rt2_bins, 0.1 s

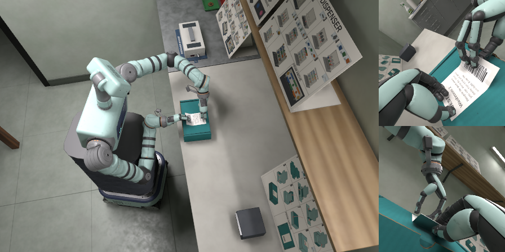R 424 127 84, 76 30 -58, 62 -7 78, 0, tips 13 35 104, 17 43 105, 3 48 105. L 503 164 88, -2 5 -100, -27 96 5, 20, tips 13 -23 105, 18 -56 106, 4 -56 105. Base. Camera 618 -709 1526, -11 48 -87, 99 14 -4

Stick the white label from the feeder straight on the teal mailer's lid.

0 128 128 128 128 128 128 255 128 128 128 128 128 128 128 128 128 127 127 128 128 128 128 190 128 128 128 128 128 128 128 128 128 128 128 128
